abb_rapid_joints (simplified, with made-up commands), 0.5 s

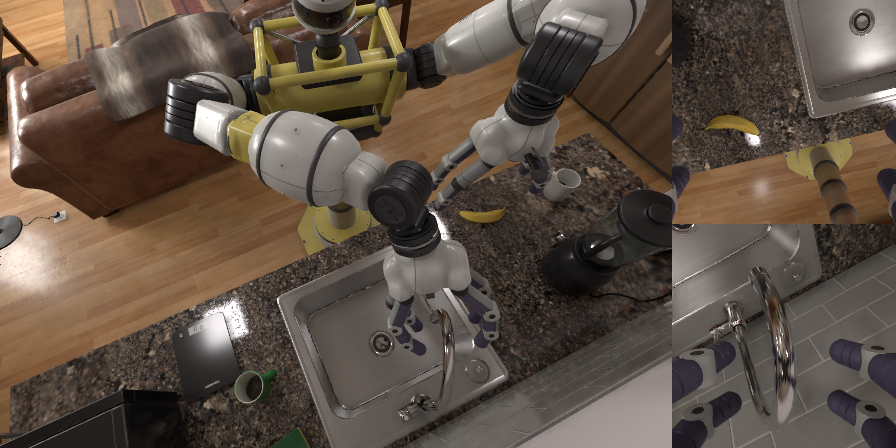R joints 129 0 -114 60 -63 61 157, 913 111 1248, 52 24 -82, 8 94 33, 95, tips 29 -61 234, 29 60 235, -29 60 235, -29 -60 234. L joints 147 34 -119 91 -45 98 -43, 608 295 1286, 0 0 -100, 0 -100 0, 202, tips 29 117 235, 29 -117 235, -29 -117 235, -29 117 235. Torso joints 557. Camera 1011 -91 1974, -47 2 -88, 16 98 -6
T_ROB_R: MoveAbsJ [129.0,0.3,-114.5,60.4,-62.8,61.0,156.6], v10, fine, tool0;
T_ROB_R: g_MoveTo 95.3;
T_ROB_R: Set_thumb [29.4,-61.3,234.3];
T_ROB_R: Set_index [29.5,59.5,234.8];
T_ROB_R: Set_middle [-29.5,59.8,234.7];
T_ROB_R: Set_ring [-29.5,-59.7,234.2];
T_ROB_L: MoveAbsJ [147.2,34.3,-119.5,90.7,-45.3,97.8,-42.8], v10, fine, tool0;
T_ROB_L: g_MoveTo 201.7;
T_ROB_L: Set_thumb [29.5,116.8,234.6];
T_ROB_L: Set_index [29.5,-116.7,234.6];
T_ROB_L: Set_middle [-29.5,-116.7,234.6];
T_ROB_L: Set_ring [-29.5,116.8,234.5];
Set_torso [557.0];

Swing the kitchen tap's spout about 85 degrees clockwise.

T_ROB_R: MoveAbsJ [134.5,3.7,-111.9,63.7,-60.7,65.6,156.8], v200, fine, tool0;
T_ROB_R: g_MoveTo 104.2;
T_ROB_R: Set_thumb [29.4,-64.8,234.2];
T_ROB_R: Set_index [29.5,65.1,234.7];
T_ROB_R: Set_middle [-29.5,64.8,234.5];
T_ROB_R: Set_ring [-29.5,-64.6,234.0];
